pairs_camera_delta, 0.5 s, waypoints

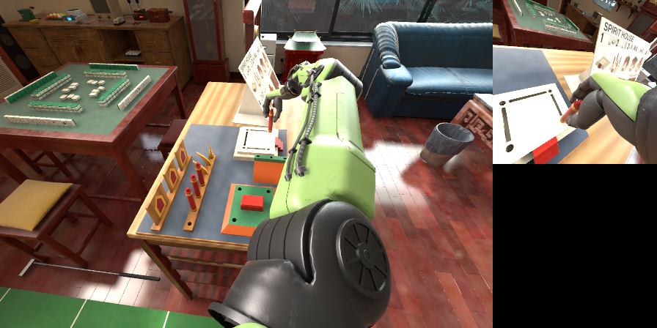R 100 -190 863, -11 75 66, -54 -60 59, 28, tips 15 26 125, 23 69 126, 6 68 126, -10 40 66. Base. Head -62 46. Camera 607, -1 -70 -72

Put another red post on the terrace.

position x=-14 y=-30 z=-47 rotation rx=-4.6 ry=-5.3 rz=-2.9 thumb thumb_x=+0 thumb_y=+0 thumb_z=+0 index index_x=+0 index_y=+0 index_z=+0 middle middle_x=+0 middle_y=+1 middle_z=+0 ring ring_x=+0 ring_y=+1 ring_z=+0
